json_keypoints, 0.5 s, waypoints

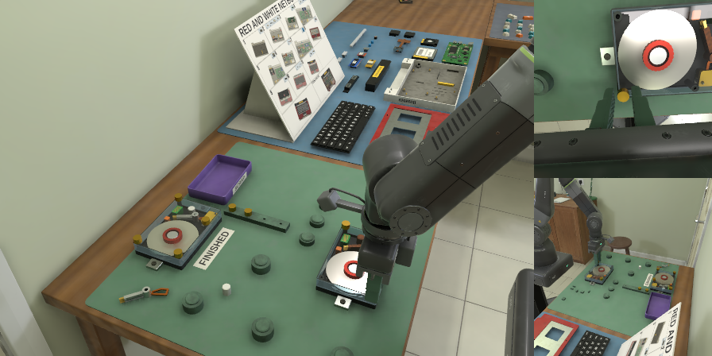R 384 64 43, 0 0 -100, 3 -100 0, 21. Base. Camera 320 574 616, 35 -73 -59, -91 -42 -2
{"arm": {"points": [383.8, 64.2, 163.1, 383.0, 84.7, 43.1, 384.1, 43.6, 43.1]}, "base": [0.0, 0.0, 0.000]}

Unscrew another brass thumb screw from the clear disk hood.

{"arm": {"points": [383.8, 64.1, 163.3, 402.3, 72.7, 43.3, 364.8, 56.0, 43.3]}, "base": [-0.2, 0.1, 0.000]}
